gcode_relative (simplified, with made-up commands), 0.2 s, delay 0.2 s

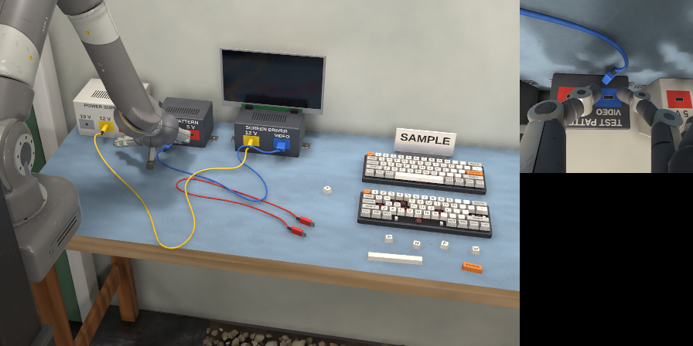R 655 -63 865, 73 8 -68, -8 100 2, 20, tips 0 -19 176, 30 126 155, 0 25 178, -30 126 156. Camera -733 -652 1822, 79 20 -58, 24 -97 0

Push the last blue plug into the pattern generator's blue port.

G91 G1 X-7.4 Y1.6 Z-2.8 A-1.0 B7.6 C-2.7 S20.0
